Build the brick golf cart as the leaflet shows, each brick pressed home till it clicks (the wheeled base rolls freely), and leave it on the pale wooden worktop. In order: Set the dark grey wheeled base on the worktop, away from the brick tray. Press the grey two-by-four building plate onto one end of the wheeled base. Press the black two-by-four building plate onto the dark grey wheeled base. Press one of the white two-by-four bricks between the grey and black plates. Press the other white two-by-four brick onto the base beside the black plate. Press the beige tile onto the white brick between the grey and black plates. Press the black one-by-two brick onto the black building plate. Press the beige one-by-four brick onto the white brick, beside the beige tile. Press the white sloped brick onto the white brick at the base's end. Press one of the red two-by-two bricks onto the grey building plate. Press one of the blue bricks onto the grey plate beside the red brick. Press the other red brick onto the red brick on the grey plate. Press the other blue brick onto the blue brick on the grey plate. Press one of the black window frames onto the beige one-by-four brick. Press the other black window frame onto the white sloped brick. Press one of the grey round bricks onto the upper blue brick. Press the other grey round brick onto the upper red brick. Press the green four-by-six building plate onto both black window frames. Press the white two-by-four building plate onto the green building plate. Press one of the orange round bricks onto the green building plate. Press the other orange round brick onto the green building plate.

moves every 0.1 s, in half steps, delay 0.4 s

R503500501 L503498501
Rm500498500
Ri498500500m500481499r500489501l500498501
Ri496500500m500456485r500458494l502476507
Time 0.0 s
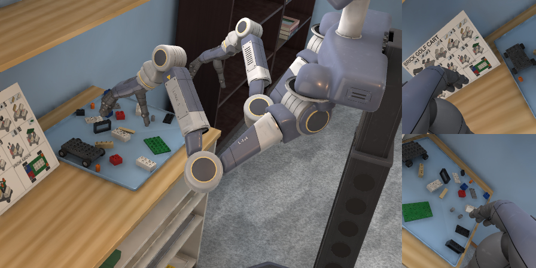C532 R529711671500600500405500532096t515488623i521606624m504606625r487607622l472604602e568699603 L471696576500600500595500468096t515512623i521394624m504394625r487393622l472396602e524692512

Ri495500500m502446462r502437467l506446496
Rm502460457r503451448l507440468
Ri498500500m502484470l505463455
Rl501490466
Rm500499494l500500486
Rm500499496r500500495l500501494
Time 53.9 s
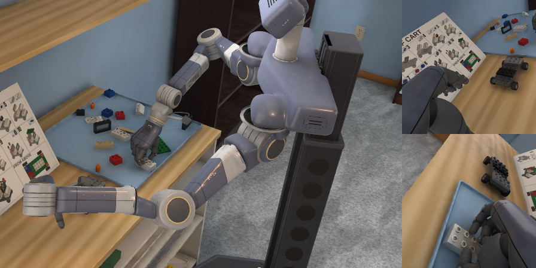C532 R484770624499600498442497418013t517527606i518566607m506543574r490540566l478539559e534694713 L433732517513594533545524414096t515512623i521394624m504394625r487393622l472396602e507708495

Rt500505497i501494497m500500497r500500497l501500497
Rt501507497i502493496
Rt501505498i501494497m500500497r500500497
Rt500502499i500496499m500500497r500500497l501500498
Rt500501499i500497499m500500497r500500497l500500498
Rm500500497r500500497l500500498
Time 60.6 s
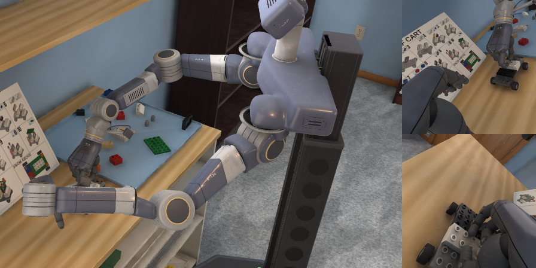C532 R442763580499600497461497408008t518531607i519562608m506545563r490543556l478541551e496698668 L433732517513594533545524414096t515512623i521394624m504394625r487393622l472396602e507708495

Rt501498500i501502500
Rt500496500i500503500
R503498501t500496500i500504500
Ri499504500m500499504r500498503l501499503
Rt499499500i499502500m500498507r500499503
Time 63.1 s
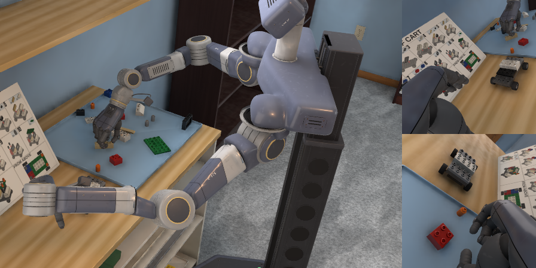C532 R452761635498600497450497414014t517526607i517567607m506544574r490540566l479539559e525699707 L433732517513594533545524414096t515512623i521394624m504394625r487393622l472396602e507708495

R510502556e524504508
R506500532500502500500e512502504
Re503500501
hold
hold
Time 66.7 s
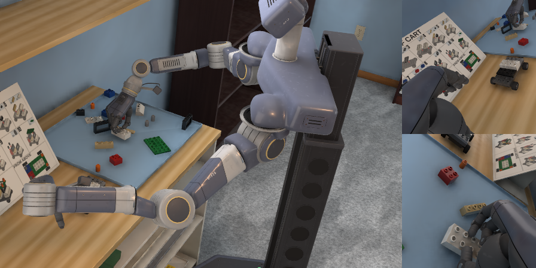C532 R458766664499600497444498417008t517530607i518562608m507544564r491541557l479541552e542704714 L433732517513594533545524414096t515512623i521394624m504394625r487393622l472396602e507708495

R481490398500494500500e430490462
R479488399498494501500e431492457
R479488399498496501500e433490453
R481490398498496501500e433490446
R481490398501494502500
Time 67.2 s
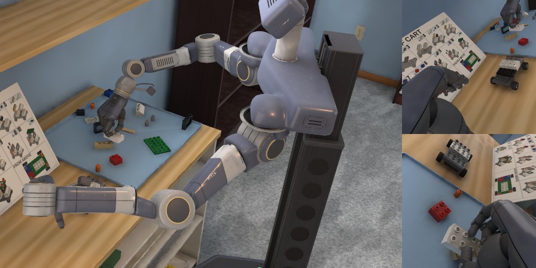C532 R453758642500600498447498415008t517530607i518562608m507545563r490543556l478542551e530697711 L433732517513594533545524414096t515512623i521394624m504394625r487393622l472396602e507708495

R479490399501496502500
R480490401498496501500e441492429
R482490399498496501500
R482490399498494501500
R479488399498494501500
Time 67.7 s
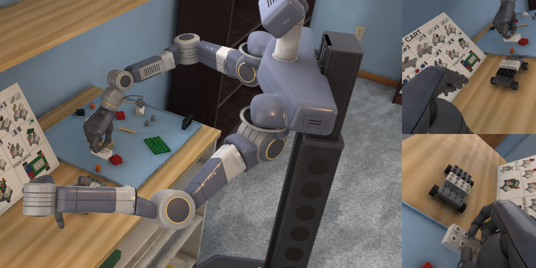C532 R447755614500600498452498412008t517530607i518562608m507545563r490543556l478542551e512694697 L433732517513594533545524414096t515512623i521394624m504394625r487393622l472396602e507708495

R480490401501496502500e463496407
R481492402499496503500e469494405
R484508410498496501500e479506409
R487526425498496501500
R492534455
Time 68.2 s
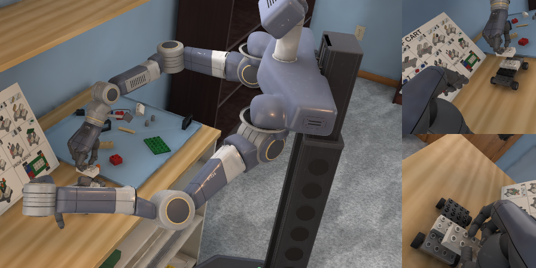C532 R441753588500600497456497410008t517530607i518562608m507545563r490543556l478542551e498693675 L433732517513594533545524414096t515512623i521394624m504394625r487393622l472396602e507708495

R499534484
R502522499
hold
hold
hold
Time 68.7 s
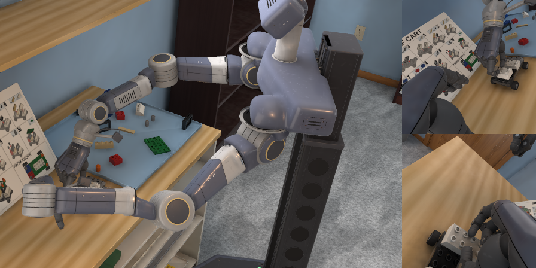C532 R436759565500600497459497409008t517530607i518562608m507545563r490543556l478542551e492696652 L433732517513594533545524414096t515512623i521394624m504394625r487393622l472396602e507708495

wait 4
R502496503
hold
hold
hold
R503500501504502499500
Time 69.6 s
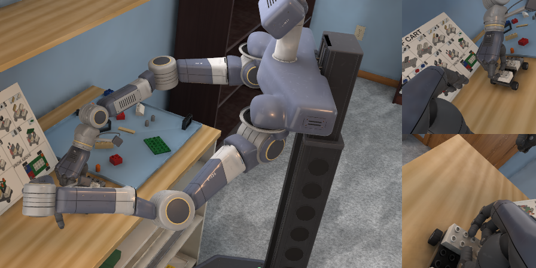C532 R436760565499600497459497409008t517530607i518562608m507545563r490543556l478542551e493698652 L433732517513594533545524414096t515512623i521394624m504394625r487393622l472396602e507708495

R501502502507502500500
R501506502
R504508502
R504506502
hold
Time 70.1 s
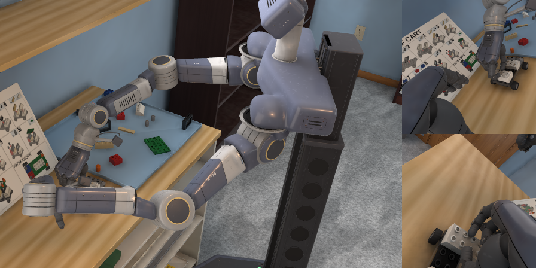C532 R436760565500600499458499409008t517530607i518562608m507545563r490543556l478542551e493697651 L433732517513594533545524414096t515512623i521394624m504394625r487393622l472396602e507708495

hold
hold
hold
hold
R502508503t501509495i501491496
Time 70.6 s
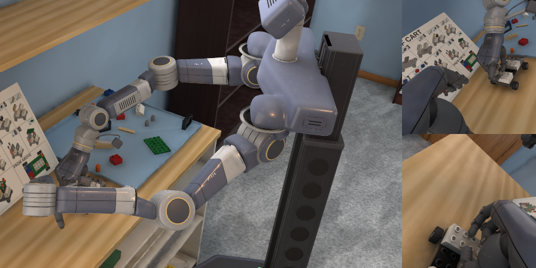C532 R436762565499600500458500409008t517530607i518562608m507545563r490543556l478542551e493697650 L433732517513594533545524414096t515512623i521394624m504394625r487393622l472396602e507708495

R502516503
R502522503
R502530503
R503536505
R503540508
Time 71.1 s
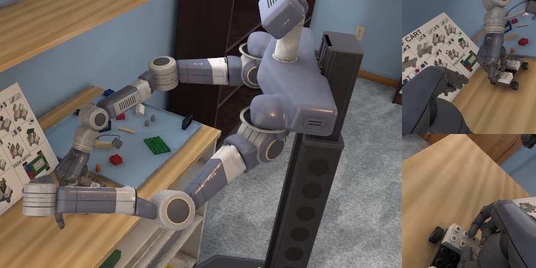C532 R436762565499600499458499409008t517531606i518562608m507545563r490543556l478542551e493697650 L433732517513594533545524414096t515512623i521394624m504394625r487393622l472396602e507708495

hold
hold
R504528509
R505520508e499498498
R505512508
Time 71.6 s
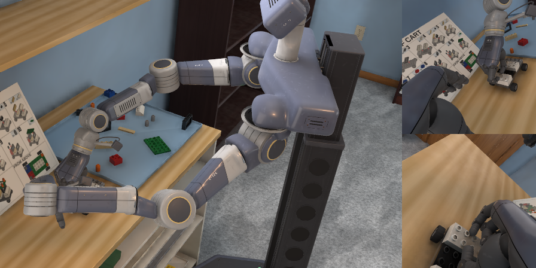C532 R436763564499600498458498409008t517531605i518563606m507545563r490543556l478542551e493699649 L433732517513594533545524414096t515512623i521394624m504394625r487393622l472396602e506708495

R504506507
R503502505
R503498505
hold
R502498503
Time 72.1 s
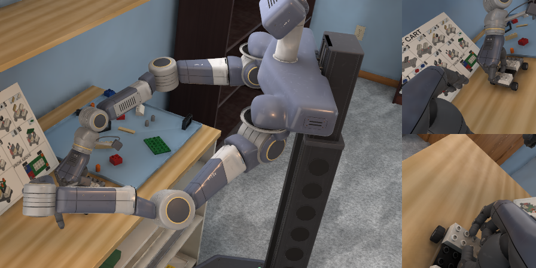C532 R436763565499600499458499409008t517531606i518563607m507545563r490543556l478542551e493698650 L433732517513594533545524414096t515512623i521394624m504394625r487393622l472396602e506708495

hold
Rt501507496i501492496m500500499
Rt501504498i501495498
Rt500501499i500498499m500501500
Rt500499500i500501500m500500501
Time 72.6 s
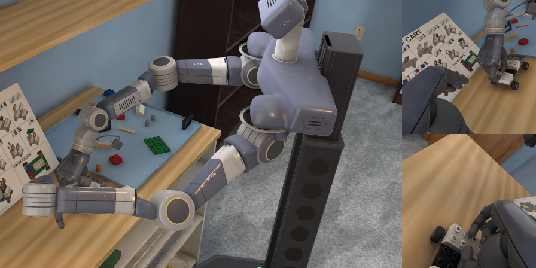C532 R436763565500600500458500409008t517531607i518562608m507545563r490543556l478542551e493697650 L433732517513594533545524414096t515512623i521394624m504394625r487393622l472396602e507708495

Rt500498500i500502500
Rt500496501i500504500
Rt500497500
Rt500498500
hold
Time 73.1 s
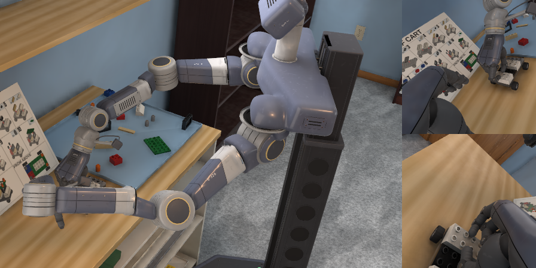C532 R436763565500600500458500409009t517530607i518562608m507545563r490543556l478542551e493697650 L433732517513594533545524414096t515512623i521394624m504394625r487393622l472396602e507708495

R504496502
R504490502
R502484503i500501500m500499503r500499502l500499501
R504478509m500499507r500500504l501498505
R507474522m500499507r500499504l500499503
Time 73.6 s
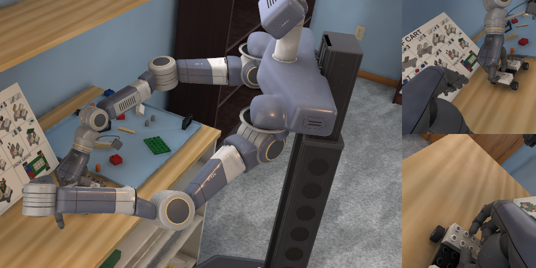C532 R436763565500600500458500409014t517527607i518566608m507545563r490543556l478542551e493697650 L433732517513594533545524414096t515512623i521394624m504394625r487393622l472396602e507708495

R513484549m500500506r500497504l501499505
R520496578500498500500m500500504r500497504l500499504e512500573
R523504593r500498504e519500583
R523506597497496499500m500500502r500500502e528508587
R524504599r500500502l501500501e533512583
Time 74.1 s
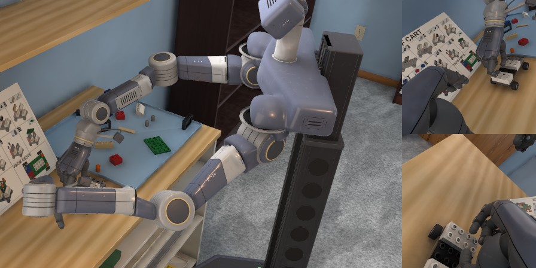C532 R437758569499600500458500409014t517527607i518567608m507543570r490542560l478540555e492695653 L433732517513594533545524414096t515512623i521394624m504394625r487393622l472396602e507708495

R524504599500496500500e540514579
R523506597r500501502e542512571
R523506597e547512567
R524506599499496498500e552514564
R524504599e552514557
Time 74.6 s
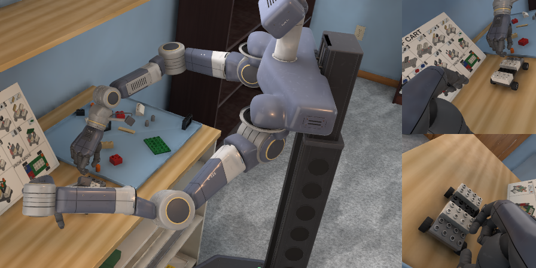C532 R442759592499600499460498408014t517526607i518567608m507543574r490540564l478539559e499696677 L433732517513594533545524414096t515512623i521394624m504394625r487393622l472396602e507708495

R525504596500496500500e553512551
R525506596e554514546
R523506597500498500500e552512540
R523506597499496498500e552510535
R523506597
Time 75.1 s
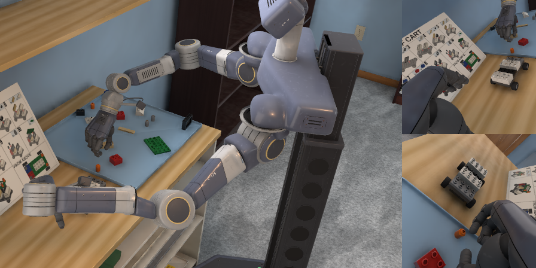C532 R449761622499600498463498407014t517526607i518567608m507543574r490540566l479539559e513699697 L433732517513594533545524414096t515512623i521394624m504394625r487393622l472396602e507708495

R521504598502498499500
R523504597500498500500e546506523
R525506596500496500500e541502519
R523506593e533502514
R519506583500498500500e525504510
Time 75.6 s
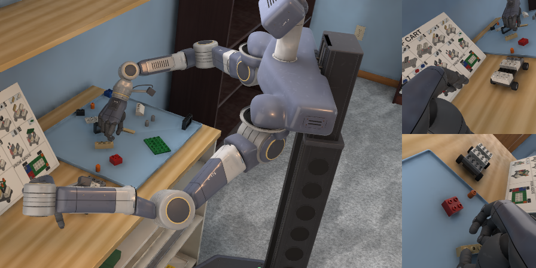C532 R455763647499600498466497406014t517526607i518567608m507543574r490540566l479539559e529703709 L433732517513594533545524414096t515512623i521394624m504394625r487393622l472396602e507708495

R514514558
R510522529
R505514511502498499500
hold
hold
